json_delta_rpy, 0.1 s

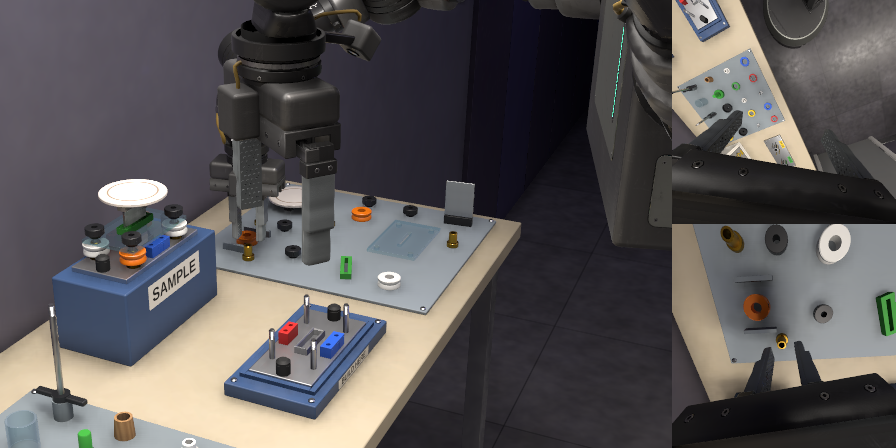R 622 -362 51, 0 1 -100, -100 10 0, 29. L 420 360 400, 0 0 -100, -61 79 0, 110. Camera 267 1093 728, 13 -90 -41, -99 -15 1

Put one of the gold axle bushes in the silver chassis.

{"right": {"position": {"x": 0.3, "y": -0.1, "z": -0.5}}}
